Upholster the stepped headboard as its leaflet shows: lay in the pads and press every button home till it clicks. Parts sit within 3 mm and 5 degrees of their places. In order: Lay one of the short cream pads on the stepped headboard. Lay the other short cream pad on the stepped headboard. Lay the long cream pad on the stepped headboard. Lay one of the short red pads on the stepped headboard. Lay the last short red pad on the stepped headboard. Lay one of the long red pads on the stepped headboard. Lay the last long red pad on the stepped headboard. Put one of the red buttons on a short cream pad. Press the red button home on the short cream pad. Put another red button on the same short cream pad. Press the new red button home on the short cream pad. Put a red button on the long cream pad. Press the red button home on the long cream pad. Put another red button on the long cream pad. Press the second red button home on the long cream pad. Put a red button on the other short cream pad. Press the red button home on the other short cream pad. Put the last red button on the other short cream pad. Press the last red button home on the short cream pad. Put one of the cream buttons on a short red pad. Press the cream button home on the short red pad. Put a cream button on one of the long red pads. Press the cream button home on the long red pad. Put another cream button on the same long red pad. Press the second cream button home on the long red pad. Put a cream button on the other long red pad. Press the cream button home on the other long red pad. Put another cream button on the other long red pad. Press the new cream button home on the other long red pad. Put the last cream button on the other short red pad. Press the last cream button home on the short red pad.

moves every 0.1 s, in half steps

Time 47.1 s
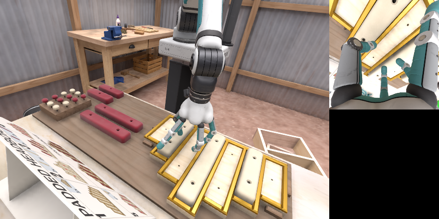C532 R527593356500600499571499430066t500459647i609464632m524534647r476533647l390464632e529459430

R418498572501532502500l497499497
R418498572500532500500
R418498572500530500500
R419498573503530501500
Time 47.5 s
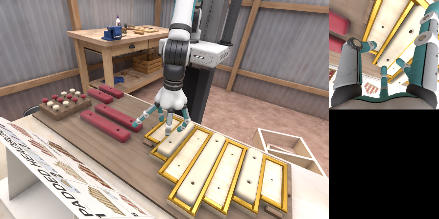C532 R508593372500600499552499415066t500459647i609465633m524534647r476533647l388463630e520452437

R418500572503530501500
R418500572500530500500
R418498572500530500500
R419498573501532502500
